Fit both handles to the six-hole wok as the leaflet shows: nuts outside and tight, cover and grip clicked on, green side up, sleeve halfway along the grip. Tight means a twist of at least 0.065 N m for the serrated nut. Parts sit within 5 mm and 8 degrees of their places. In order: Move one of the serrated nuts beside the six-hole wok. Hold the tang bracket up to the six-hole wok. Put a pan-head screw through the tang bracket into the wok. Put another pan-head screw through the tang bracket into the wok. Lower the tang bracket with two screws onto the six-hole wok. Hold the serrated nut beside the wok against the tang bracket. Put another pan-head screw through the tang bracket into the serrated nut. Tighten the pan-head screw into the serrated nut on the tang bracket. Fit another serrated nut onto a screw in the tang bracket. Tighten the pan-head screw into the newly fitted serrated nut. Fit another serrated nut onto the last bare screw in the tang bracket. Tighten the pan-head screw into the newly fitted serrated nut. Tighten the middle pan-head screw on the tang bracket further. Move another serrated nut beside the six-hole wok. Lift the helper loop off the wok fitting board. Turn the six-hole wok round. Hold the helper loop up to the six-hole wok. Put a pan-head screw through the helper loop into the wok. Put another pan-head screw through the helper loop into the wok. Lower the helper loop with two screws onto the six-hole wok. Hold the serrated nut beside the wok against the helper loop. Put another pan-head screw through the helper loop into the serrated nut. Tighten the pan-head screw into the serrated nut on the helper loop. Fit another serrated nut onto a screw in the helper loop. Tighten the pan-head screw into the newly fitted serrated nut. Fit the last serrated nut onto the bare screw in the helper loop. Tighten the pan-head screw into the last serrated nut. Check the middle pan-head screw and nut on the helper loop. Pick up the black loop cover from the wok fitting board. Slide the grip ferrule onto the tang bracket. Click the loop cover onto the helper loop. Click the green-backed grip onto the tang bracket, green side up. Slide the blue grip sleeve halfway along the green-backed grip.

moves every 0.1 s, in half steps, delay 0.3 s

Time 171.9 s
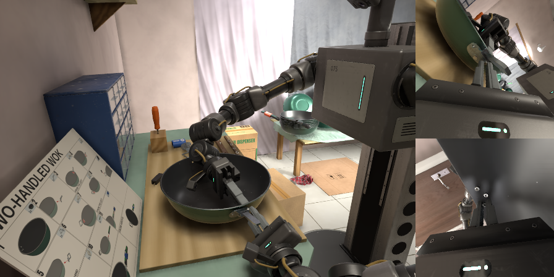C521 R519597384547529417501594533008e525562493 L521599382470491595571431516007e602565313

hold
R499500503
hold
hold
hold
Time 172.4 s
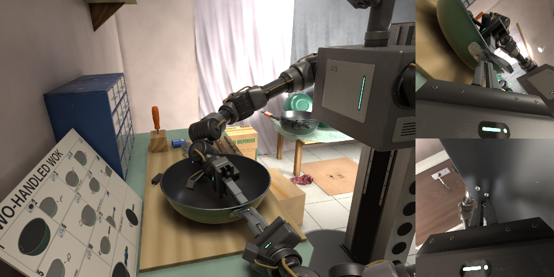C521 R518597384547528417501595533008e525562493 L521599382469492595570431517007e602565313

R501502497
R503502497498498505500
R503500497479488536500
R501500497458476572500
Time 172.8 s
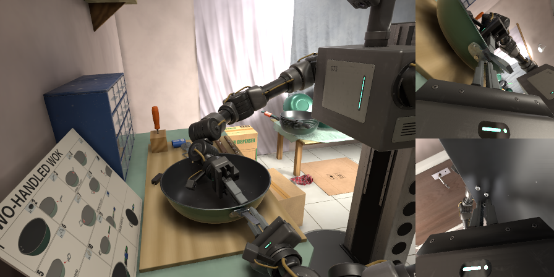C521 R518597384547528416501595532008e525562493 L521599382469492595570431517007e602565313

R500500500447470591500
R500500500446468593500
R500500500445468591500
R500500500444468594500
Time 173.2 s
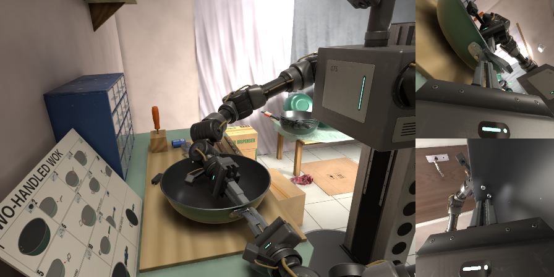C521 R519597383547529417467593513008e525561494 L521599382469492595570431517007e602565313

R500500500444468594500
R500500500444468594500 L499498503
R502500499445468591500
R502500499444468594500
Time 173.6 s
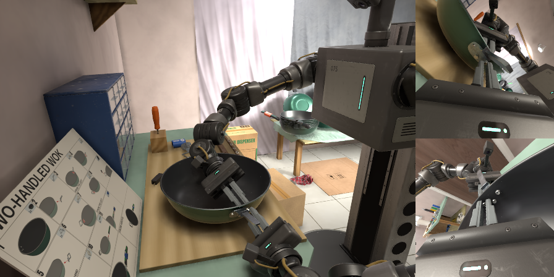C521 R519597383547528416418550471008e523557496 L521599382469492595570431517007e602565313

R502500499444468594500
R502500499445468596500
R502500499444468594500
R502500499446468593500
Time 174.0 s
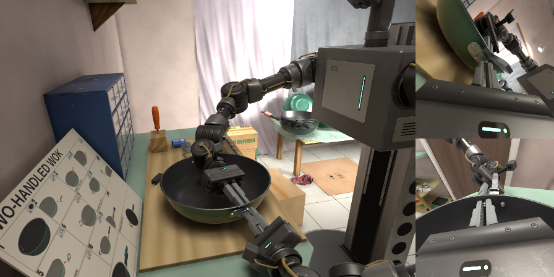C521 R519597383547528416419476447008e522553496 L521599382470492595570431517007e602565313

R502500499446468593500
R502500499448468588500
R500500500467480557500
R500500500487492524500
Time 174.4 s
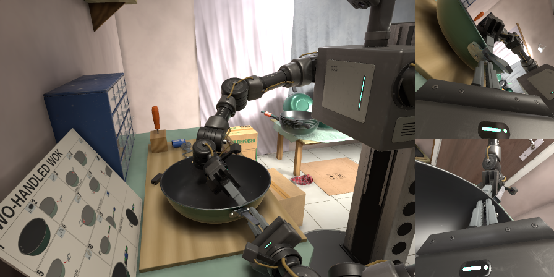C521 R519597384547528416469416455008e522550494 L521599382469492595570431517007e602565313

hold
hold
hold
hold
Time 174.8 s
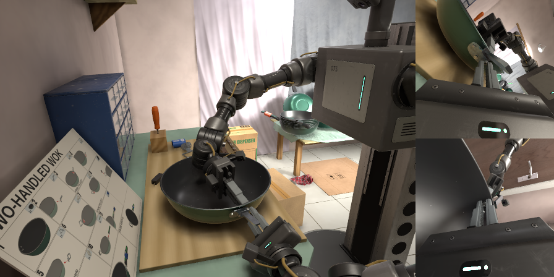C521 R519597384547528417505405471008e522548492 L521599382469492595570431517007e602565313

hold
L500498500
hold
hold
L501500502
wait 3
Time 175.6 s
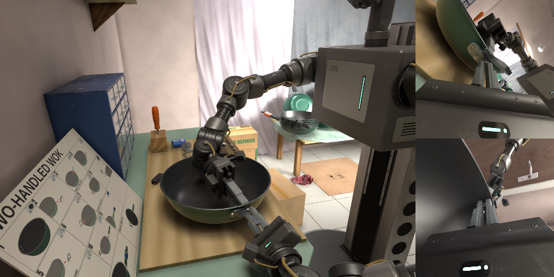C521 R519597383547528417505405470008e522548492 L521599382470492595570431517007e602565313

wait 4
L501498502
L499498503
hold
R500500500
hold
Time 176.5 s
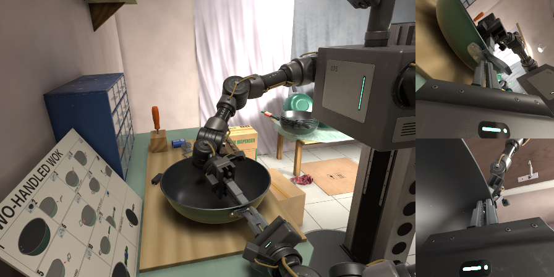C521 R519597383547528417505405470008e522548492 L521599382469492595570431517007e602565312

hold
R500500500521514464500
R500500500543526425500
R500500500554532407500
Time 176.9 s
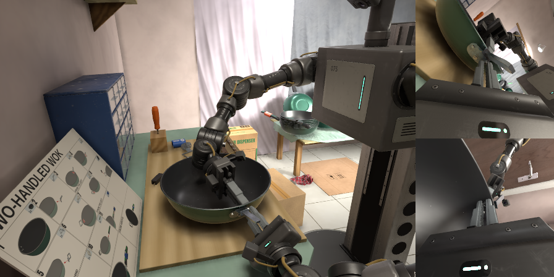C521 R519597383547528417505405470008e522548492 L521599382470492595570431517007e602565313

R500498500556532406500
R500498500556532406500
R500498500554532407500
R500500500554534407500
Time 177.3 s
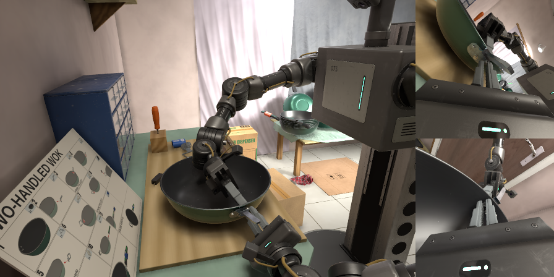C521 R519597383547528417463421452008e522550494 L521599382469492595570431517007e602565313

R500498500555534404500
R500500500553534405500
R500498500554532407500
R500500500554532407500
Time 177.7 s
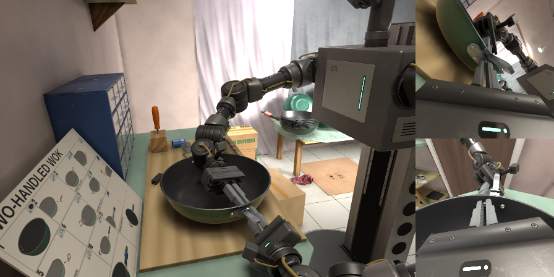C521 R519597383547529417417484447008e522553495 L521599382469492595570431517007e602565312

R500498500554532407500 L501500502
R500500500556532406500
R500498500556532406500
R500498500554532407500
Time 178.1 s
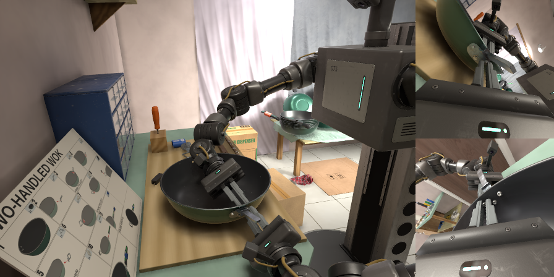C521 R519597383547528417422557475008e523557496 L521599382469492595570431517007e602565312

R500498500550532413500
R500498500532520441500
hold
hold
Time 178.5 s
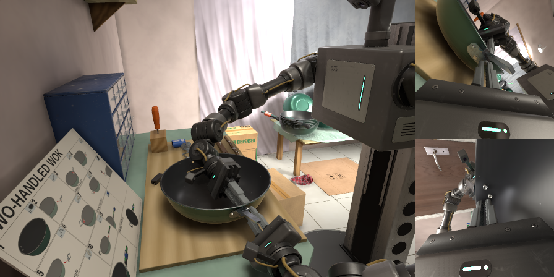C521 R519597383547529417474595518008e524560494 L521599382469492595570431517007e602565312

R500498500500500500500
hold
hold
R499498503
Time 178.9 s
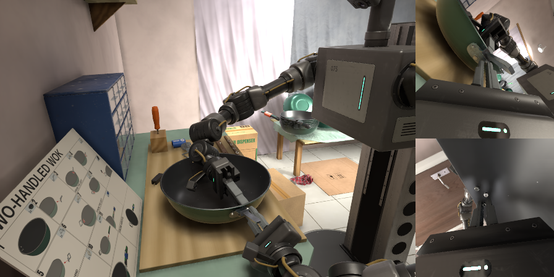C521 R519597383547528417501594533008e525561493 L521599382469492595570431517007e602564312

R497496503
hold
R497498503
hold
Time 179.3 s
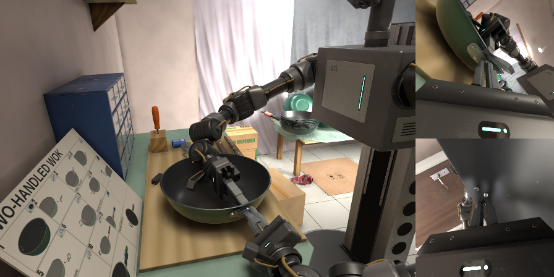C521 R519597383547529417501594534008e525561493 L521599382469492595570431517007e602565312

hold
R497498503498500501510
R497498503498500501505
hold
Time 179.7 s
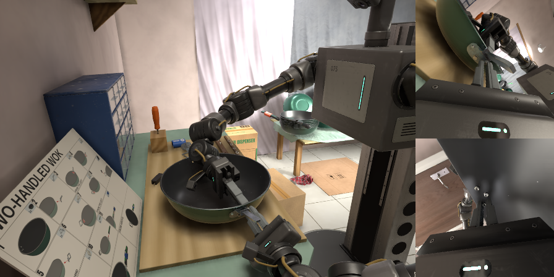C521 R519597384547529417501594533008e525561493 L521599382469492595570431517007e602565313

hold
hold
hold
hold
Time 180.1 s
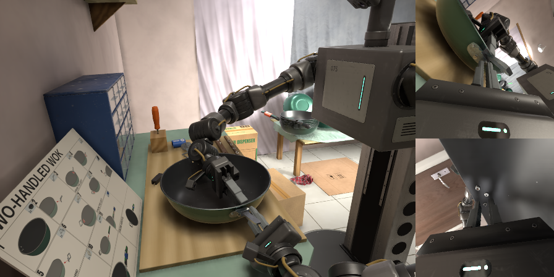C521 R518597384547528417501594533017e525561493 L521599382469492595570431517007e602565313

R499498503
R499498503489494518500
R499498503468482555500
R500500500452472582500
R500500500445468591500
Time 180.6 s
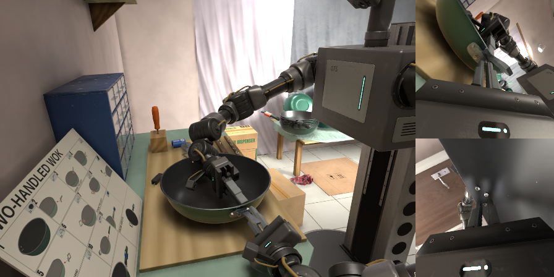C521 R518597384547528417501594533013e525561493 L521599382469492595570431517007e602565313

R500500500444468594500
R501498502444468594500
R501500502444468594500
R500500500444468594500
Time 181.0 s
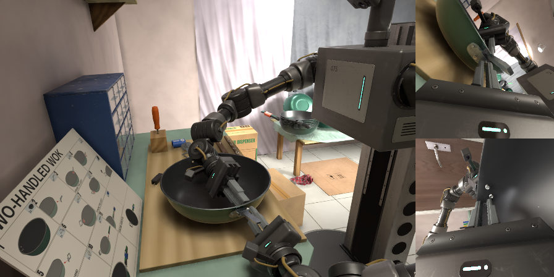C521 R518597384547528417452588502013e524559495 L521599382469492595570431517007e602565313

R500500500443468595500
R500498500444468594500
R501500502444468594500
R500498500444468594500
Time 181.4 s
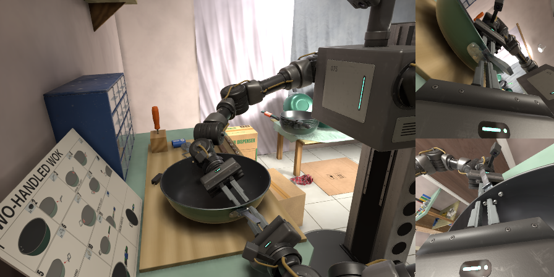C521 R518597384547528417414533462013e522555497 L521599382469492595570431517007e602565313

R503500501444468594500
R500500500444468594500
R500500500445468591500
R500500500445468591500
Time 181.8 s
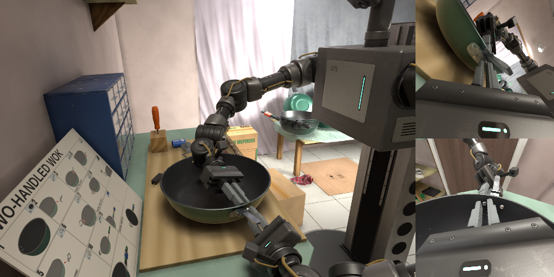C521 R518597384547528417428458445013e521551496 L521599382469492595570431517007e602565313

R502500499457474573500
R503500497478488539500
R504502494
hold
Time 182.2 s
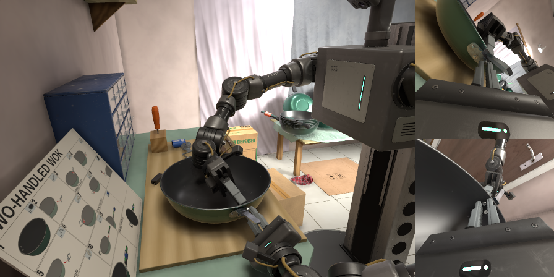C521 R518597384547528417478412458013e522549493 L521599382469492595570431517007e602565313

hold
R500500500500500500487
hold
hold
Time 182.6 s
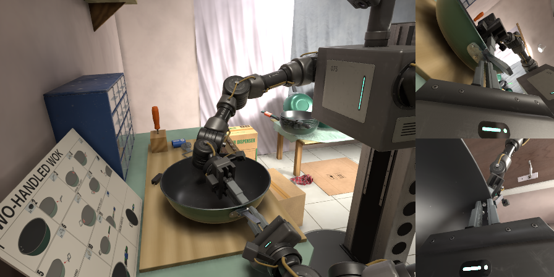C521 R519597383547528416505405470013e522548492 L521599382469492595570431517007e602565313

hold
R500498500504502494500
R500498500520512462500
R500498500542524428500
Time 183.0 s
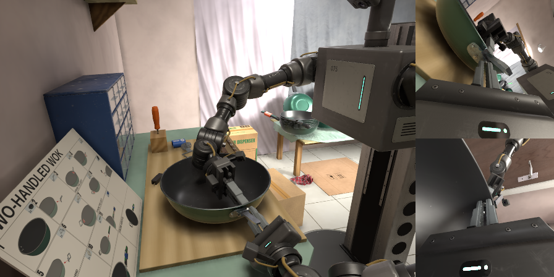C521 R519597383547528417505405470008e522548492 L521599382469492595570431517007e602565313

R500500500553532409500
R502498499554532407500
R502498499553534405500
R502498499555532404500
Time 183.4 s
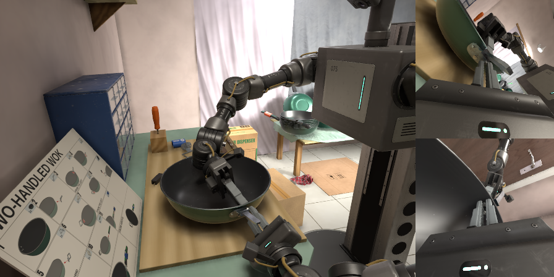C521 R519597383548528417479412458008e522549493 L521599382469492595570431517007e602565313

R500498500554532407500
R500498500554532407500
R500498500556534406500
R500498500554532407500
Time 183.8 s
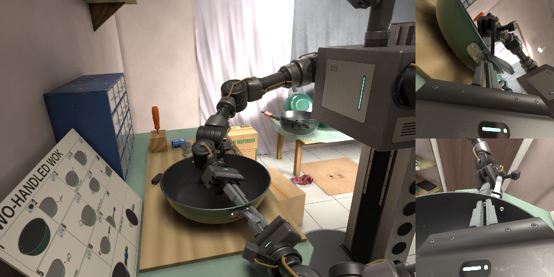C521 R519597383547529417424466445008e522552495 L521599382469492595570431517007e602565312

R500498500553534405500
R500498500554534407500
R500498500556532406500
R500498500554532407500
